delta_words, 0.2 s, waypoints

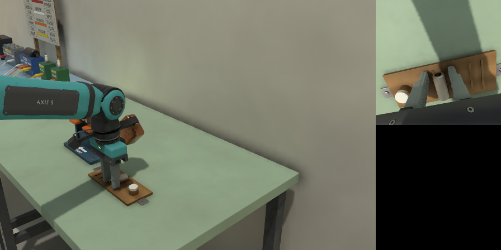R -210 545 877, 0 100 0, -67 0 74, 34. Camera 571, 0 40 92, 100 1 0

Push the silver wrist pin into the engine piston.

R right 0 tipaway 0 close 33
